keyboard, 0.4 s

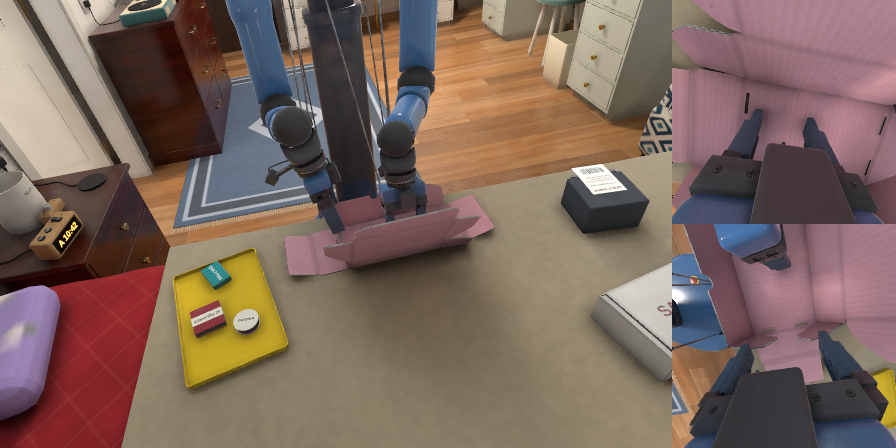R -89 598 704, 22 98 -4, 16 -8 -98, 94. L 71 683 707, 5 96 -29, -98 0 -18, 60. Base. Camera 716, -9 66 74, 99 14 0

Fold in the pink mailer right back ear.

R> d1 f1 s3
